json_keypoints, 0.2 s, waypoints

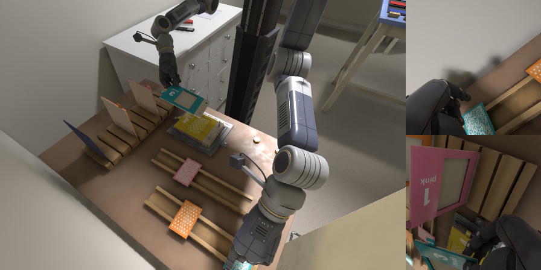R 364 -55 124, 33 94 -7, 31 -17 -94, 0, tips 15 39 124, 24 54 125, 5 54 125, -10 42 56, -22 42 51. L 625 408 66, 0 -1 -100, -100 -10 0, 67, tips 15 9 124, 15 -103 124, 6 -44 74, -10 -40 66, -21 -39 60. Base. Camera 742 383 571, -48 -38 -79, -63 77 1
{"right": {"points": [324.3, -167.8, 132.0, 360.5, -52.9, 133.3, 366.7, -56.4, 114.6], "thumb": [14.8, 39.0, 123.8], "index": [23.9, 53.9, 124.9], "middle": [5.3, 53.5, 125.0], "ring": [-10.0, 42.2, 56.1], "little": [-21.9, 42.0, 50.9]}, "left": {"points": [625.2, 408.9, 185.6, 581.7, 403.5, 65.7, 668.5, 411.9, 65.6], "thumb": [14.8, 8.9, 124.0], "index": [14.6, -102.8, 124.5], "middle": [6.1, -43.7, 73.8], "ring": [-9.5, -40.3, 66.2], "little": [-21.3, -39.3, 59.7]}, "base": [0.0, 0.0, 0.000]}

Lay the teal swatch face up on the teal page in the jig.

{"right": {"points": [306.5, -151.2, 102.4, 359.8, -43.3, 105.6, 361.4, -45.3, 85.7], "thumb": [17.6, 59.0, 115.2], "index": [21.4, 45.0, 121.2], "middle": [5.1, 43.8, 120.2], "ring": [-9.6, 41.1, 57.5], "little": [-20.7, 40.2, 52.1]}, "left": {"points": [639.2, 428.2, 173.3, 596.0, 423.8, 53.1, 683.2, 432.3, 53.4], "thumb": [14.9, 9.4, 123.4], "middle": [6.1, -43.4, 73.5], "ring": [-9.5, -40.3, 66.3], "little": [-21.2, -39.3, 59.7]}, "base": [0.6, -0.6, 0.000]}
